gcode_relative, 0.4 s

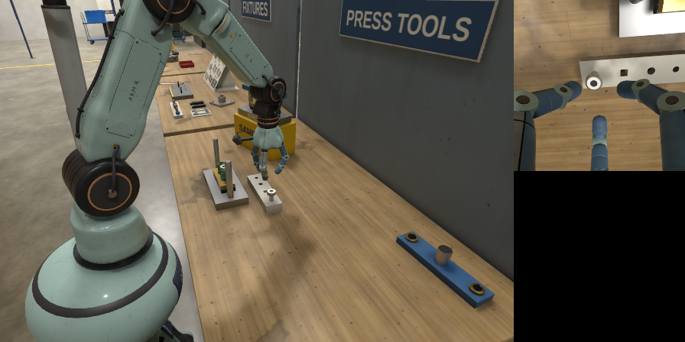R 411 160 135, -1 0 -100, 56 83 0, 44, tips 0 -30 146, 26 15 146, -26 15 147. Base. Camera 124 -617 608, 27 83 -50, 95 -32 -2

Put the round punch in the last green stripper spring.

G91 G1 X6.4 Y-8.3 Z-27.5 A0.1 B0.1 C-0.3 S44.2
